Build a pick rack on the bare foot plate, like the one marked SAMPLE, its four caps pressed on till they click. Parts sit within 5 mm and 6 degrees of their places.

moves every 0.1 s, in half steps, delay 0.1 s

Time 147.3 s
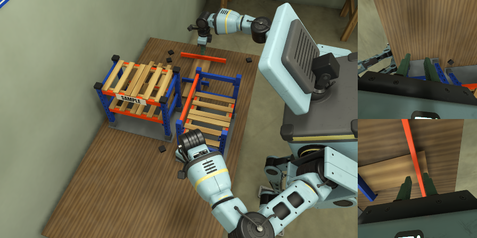C554 R522782570500600500528500596030e587718530 L500745362499600499421500561034e536696295

hold
R498500499
hold
R498504499
R500522500
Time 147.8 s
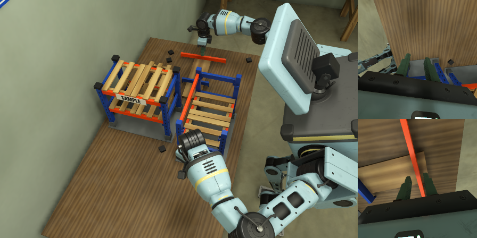C554 R522782570500600500528500596030e587718530 L500745362499600499421500561034e536696295

R500542500500498500500
R500548500
R500540500
R500524500
hold
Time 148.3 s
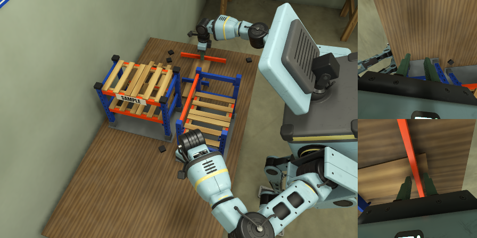C554 R522792570500600500527500596030e585724528 L500745362499600499421500561034e536696295

hold
R500500500500500500470
hold
hold
hold
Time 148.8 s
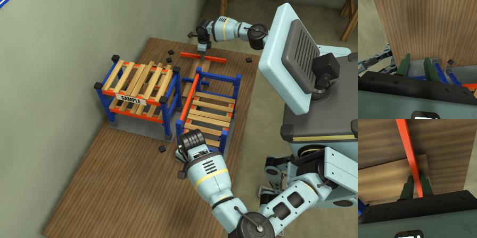C554 R521793570500600500527500596012e585724528 L500745362499600499421500561034e536696295

hold
hold
R500482500
R500464500
R500450500e505466507
R500446500e504464506
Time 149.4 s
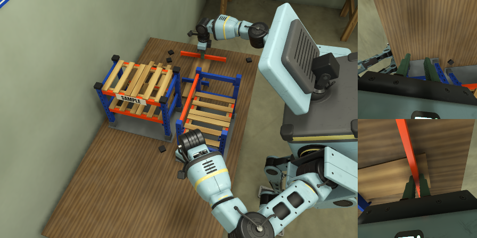C554 R521788570500600500527500596011e586720529 L500745362499600499421500561034e536695295

R500454500
R501470498
R500484500
hold
R500500500
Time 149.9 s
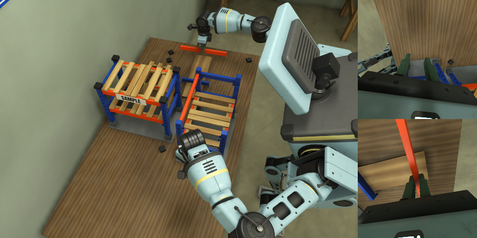C554 R522779570500600500527500596011e587715530 L500745362499600499421500561034e536695295

hold
R500494500
R501472498
R501444494
R505416482
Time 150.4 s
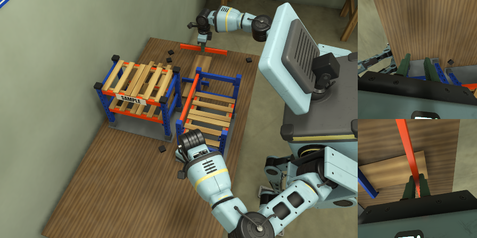C554 R522773569500600500527500596011e589712531 L500745362499600499421500561034e536696295

R507396468
R511390452498498499500e535432511
R514398437
R516406423499496497500
R517414412499494497500
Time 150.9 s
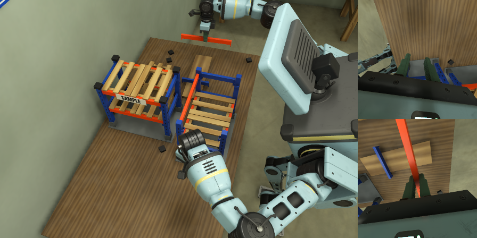C554 R525745554500600500525500597011e599696535 L500745362499600499421500561034e536696295

R517422403499492497500
R518430397499490497500e522458496
R518436393498488499500
R516442389498484499500
R512446387497476496500
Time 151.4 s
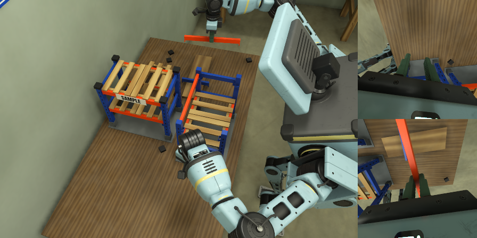C554 R530728529501600500516500599011e604687535 L500745362499600499421500561034e536695295

R509448384497470496500e486464475
R506454382496460498500e479466471
R504460381497452501500e473470469
R503470378497444501500e468476466
R506478377498440499500e463480463
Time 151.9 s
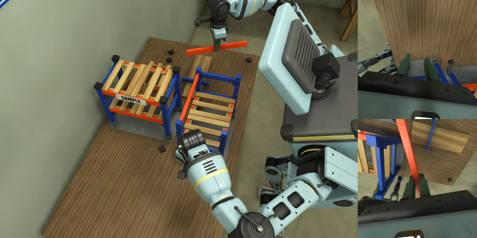C554 R532715497502600500480500598011e600679528 L500745362499600499421500561034e536696295

R508488377496440498500e461484462
R512494378496442500500e462486461
R516498378497444501500e463486457
R519500378499446502500e460486451
R521502378499450502500e459488448
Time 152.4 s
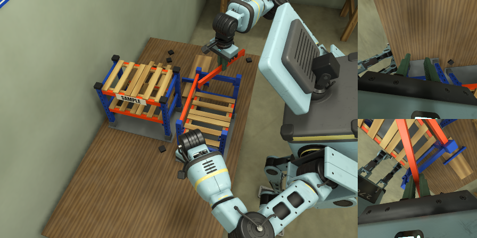C554 R536713464502600501430501572011e590674517 L500745362499600499421500561034e536696295

R523506379497450501500e459490444
R522508386497454501500e461492440
R523508397497460501500e464494442
R516506423499470502500e474496453
R511506452499482502500e484498470
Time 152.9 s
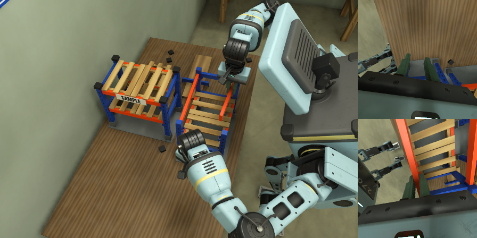C554 R542715433501600500407501536011e579671501 L500745362499600499421500561034e536695295

R505504478498492499500
hold
hold
hold
R501504503501500503500
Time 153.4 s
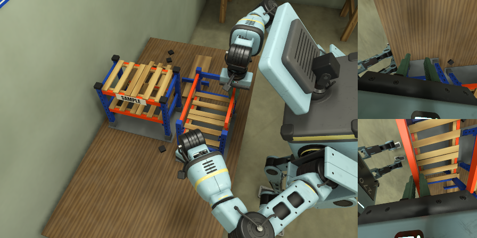C554 R542716428501600500405501530011e576671496 L500745362499600499421500561034e536695295

R501508503502500505500
R499512502
R500516500
R500524500
R500532500
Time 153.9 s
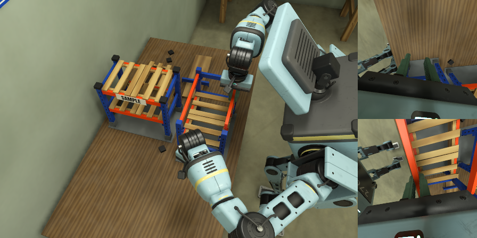C554 R542720429499600501405498530011e576672497 L500745362499600499421500561034e536695295

R500536500
R500536500
R500530500e498506504
R500526500
R500520500
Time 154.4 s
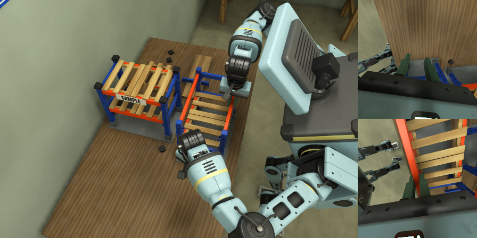C554 R542729429499600501405498530011e574675498 L500745362499600499421500561034e536696295

R500518500
R500514500
R500510500
R500506500
hold
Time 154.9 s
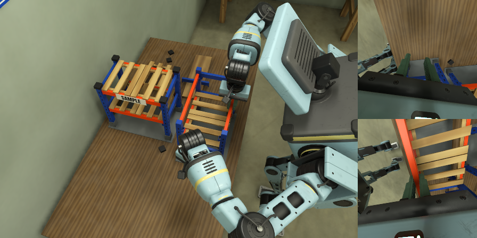C554 R542733429499600501405498530011e573677499 L500745362499600499421500561034e536696295

hold
hold
R500500500500500500514
hold
hold
hold
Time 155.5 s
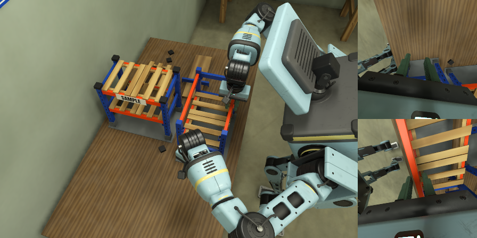C554 R542733429499600501405499530025e573677499 L500745362499600499421500561034e536696295

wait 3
R500472500500500500505
R498446504500496500500
R494434521499480502500
R486432545499464502500e521488524
R477444578500454500500e526500542
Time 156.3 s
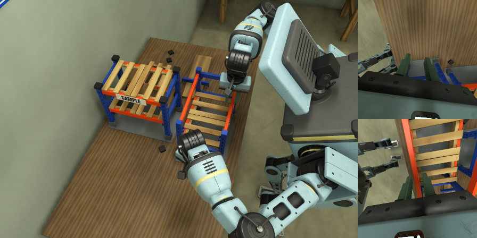C554 R541721432498600500402498520025e575675500 L500745362499600499421500561034e536696295

R472460605502450501500e526518556
R474480619502450501500e531530567
R476498622502450501500e535536569
R482516621502450501500e536542567
R485534618502452501500e537546564
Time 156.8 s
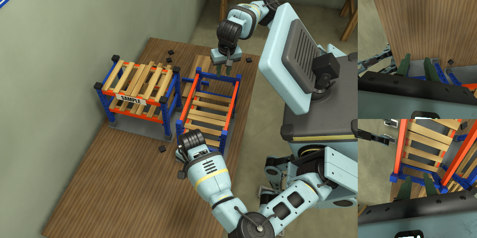C554 R534715465497600500405498469030e586683519 L500745362499600499421500561034e536695295

R484552608502454501500e535550556
R480566602503454499500e527552545
R472574596503454499500e521556538
R467580588500456500500e517548529
R462586584500458500500
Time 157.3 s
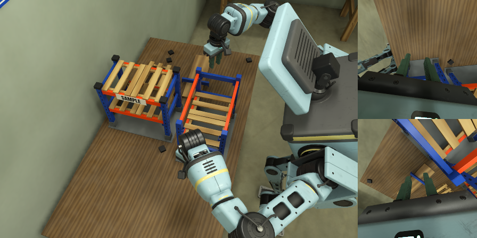C554 R528734493498600500427498432030e593697531 L500745362499600499421500561034e536696295

R457586577502460501500
R455592571502460501500
R455594567502462501500
R456596561502464501500
R456600556500466500500e473542487
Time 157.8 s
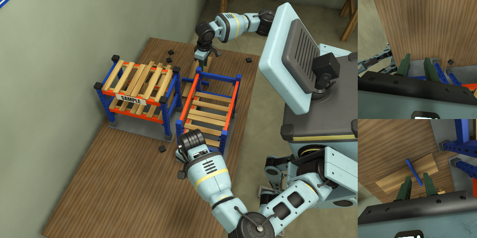C554 R516759513499600500456499410030e591710532 L500745362499600499421500561034e536695295

R461600545500472500500e472538484
R469594534502478501500e477538484
R479572519501486503500
R489550508499494502500
R495524502
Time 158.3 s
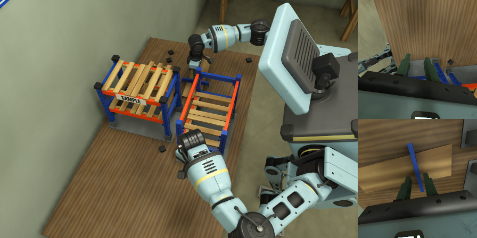C554 R509781522499600500473499404030e585720529 L500745362499600499421500561034e536696295

R498506499502500501500
hold
hold
R500522500
R500544500
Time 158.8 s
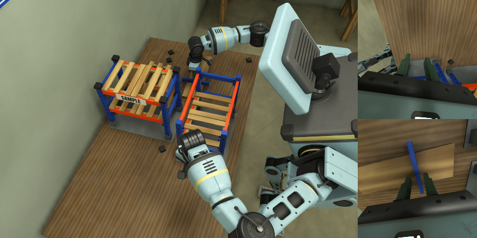C554 R508784522498600500473500404030e585721529 L500745362499600499421500561034e536696295

R500550500
R500540500
R500524500
hold
hold
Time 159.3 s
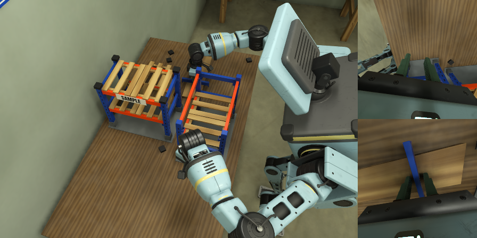C554 R508792522499600500473500404030e585725528 L500745362499600499421500561034e536696295

R500500500500500500470
hold
hold
hold
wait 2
R501482498
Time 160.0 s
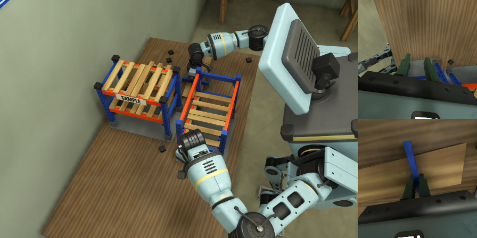C554 R508792522499600500473500404011e585725528 L500745362499600499421500561034e536696295

R501464498
R500450500e500470504
R499446502
R500454500
R502470501
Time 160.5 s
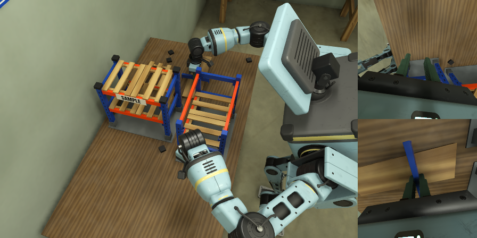C554 R508781522498600500473500404011e585719529 L500745362499600499421500561034e536696295

R502486501
R500494500
hold
hold
R500476500
R503446499
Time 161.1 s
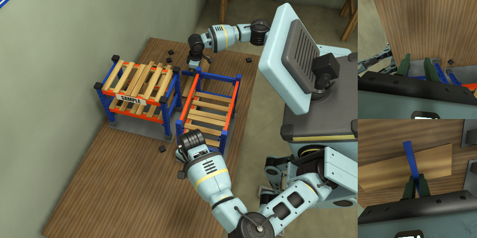C554 R509778522499600500473500404011e586718529 L500745362499600499421500561034e536696295

R508418497
R516402495
R524390492e520450510
R532388489e521444511
R543394486e528450512
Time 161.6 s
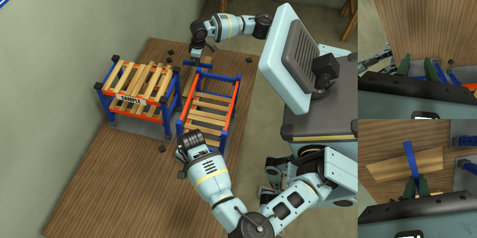C554 R513753520498600501473500404011e590706532 L500745362499600499421500561034e536696295

R554400482e533458514
R566410480e544466520
R580428475e553478524
R595448472e562486529
R603472469e570496531
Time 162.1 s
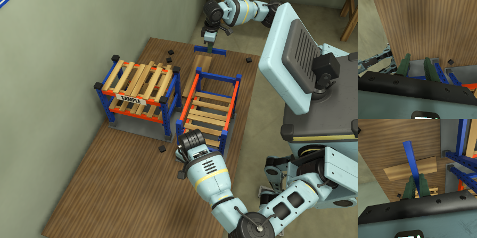C554 R531729514498600501473500404011e604698538 L500745362499600499421500561034e536695295

R596490470e567502527
R580508475
R549524482
R522532491
R506522496
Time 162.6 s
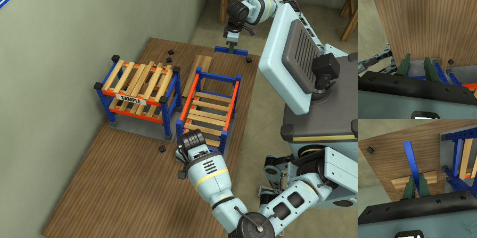C554 R552730508498600501473500404011e616700543 L500745362499600499421500561034e536696295

hold
hold
R500500500
B501499501
B505497509
B512492525
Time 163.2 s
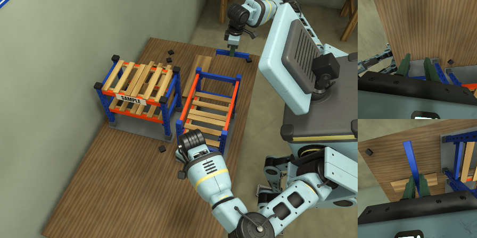C554 R552731508499600500473500404011e615701544 L500745362499600499421500561034e537696295

B521487542
B528483554
B533480562
B534479564
B532480561
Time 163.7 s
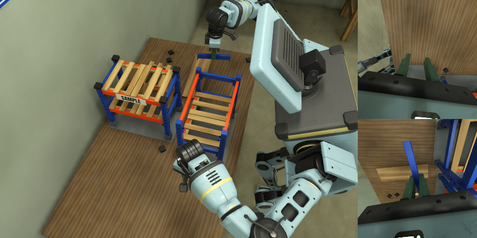C554 R525731503499600500489500401011e583701548 L498745351499600499412500547034e545696290

B528483554
B521488541
B512493524
hold
hold
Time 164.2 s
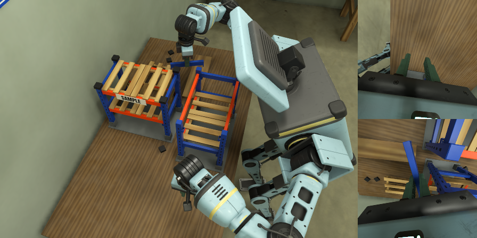C554 R497732493499600500507500400011e546701548 L497745338499600499405500531034e555696287

hold
hold
hold
hold
hold
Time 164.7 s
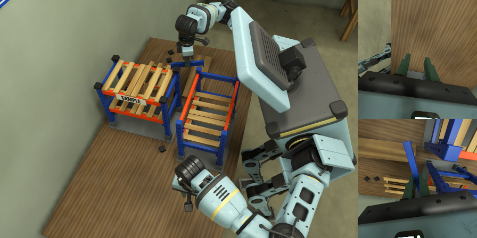C554 R498732493499600500507500400011e547701548 L498745338499600499405500531034e555696287

R501474498
R497446496
R490426484497502501500
R486418466495506502500
R486430439492508503500e468456457
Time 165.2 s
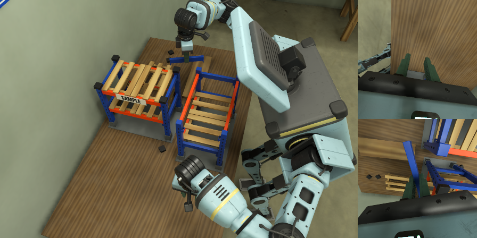C554 R497719491498600498506499400011e543695543 L498745338499600499405500531034e555696287

R488450413490510502500e464458451
R498468394491514500500e459466444
R507482385493514501500e459470439
R516492383497514501500e463470436
R523496384498514499500e464470430
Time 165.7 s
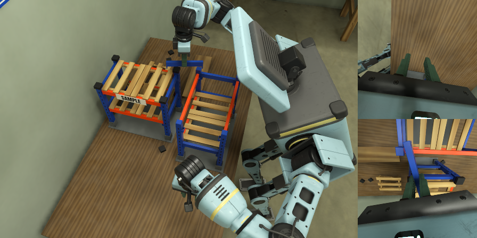C554 R495709467497600492495492400011e534687531 L498745338499600499405500531034e555696287

R525500383498512499500e466472425
R525504385501512498500e469474419
R524508386503514499500e473474412
R525512387503514499500e477476408
R526516386504512497500e481480401
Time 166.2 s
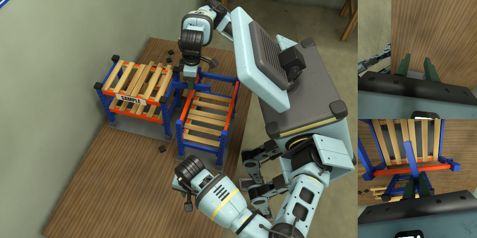C554 R502709435497600494482493402011e525678509 L498745338499600499405500531034e555696287

R525516387504512497500e485484396
R524518395505510498500e492488400
R520518407504510500500e498494407
R515514429503508499500e502498429
R508510457e502500456
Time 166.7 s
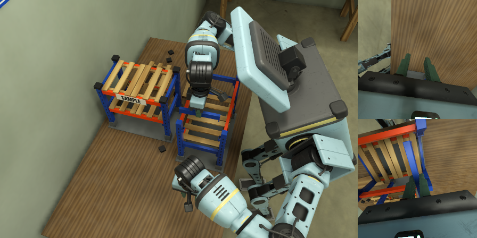C554 R509715403498600499471498404011e522674477 L498745338499600499405500531034e555696287

R503504481500502500500
hold
R500500500
hold
hold
hold
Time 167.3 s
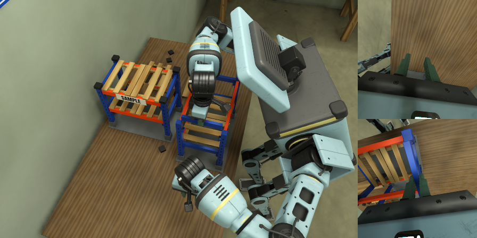C554 R510716400498600499469499405011e522674475 L498745338499600499405500531034e555696287

hold
R502500501
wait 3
R499504502
R497508501502498501500
R497512501
R500516500
R502524501
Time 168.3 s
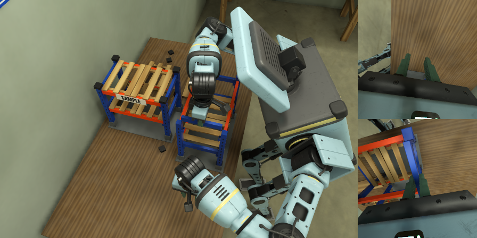C554 R509718400498600500470499405011e521676475 L498745338499600499405500531034e555696287

R500532500
R500536500
R500536500
R500532500e496506503
R500526500e497504501
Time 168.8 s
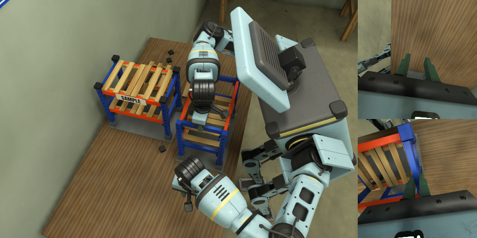C554 R509726400498600500470499405011e519679476 L498745338499600499405500531034e555696287

R500520500
R500520500
R500514500
R500510500
hold
